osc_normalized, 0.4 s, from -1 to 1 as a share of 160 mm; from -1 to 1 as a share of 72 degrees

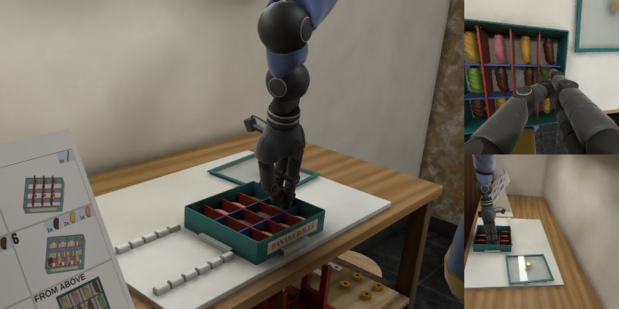R 613 -115 65, 17 -18 -97, -3 -98 17, 0, tips 0 21 173, 15 24 191, -15 23 191. Base. Camera -30 718 533, 63 -69 -34, -72 -69 5

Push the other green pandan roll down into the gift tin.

[0.000, 0.078, -0.008, 0.000, 0.000, 0.000, 1.00, 0.000, 0.004, 0.013, 0.000, -0.017, -0.007, 0.000, -0.056, -0.010, 0.000, 0.000, 0.000]
